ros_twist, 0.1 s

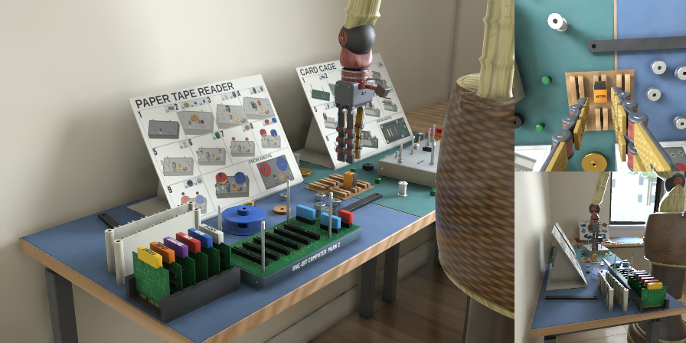R 561 66 101, 0 0 -100, -41 91 0, 30. Base. Camera -691 822 538, 88 -36 -32, -38 -93 -1

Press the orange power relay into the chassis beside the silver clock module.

twist: {linear: {x: 0.002, y: 0.000, z: -0.082}, angular: {x: 0.00, y: 0.00, z: 0.00}}
gripper: {position: 0.030}
cmd_vel: {linear: {x: 0.000, y: 0.000}, angular: {z: 0.00}}
